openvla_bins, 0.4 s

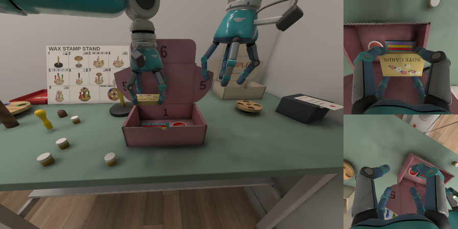R 131 -93 291, -6 87 50, -95 -19 23, 64, tips 0 -39 123, 39 0 123, 0 39 123, -39 0 123. L -67 -55 348, 0 87 49, -69 35 -63, 82, tips 0 49 123, 47 0 123, 0 -47 123, -45 0 123. Base. Head -3 30. Camera 1104, 0 -87 -50

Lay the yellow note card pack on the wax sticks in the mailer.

128 128 128 128 128 128 130 128 128 128 128 128 128 128 128 128 128 128 128 131 128 128 129 127 126 137 128 128 128 128 128 128 128 128 128 128 128 128 128 128 128 128 128
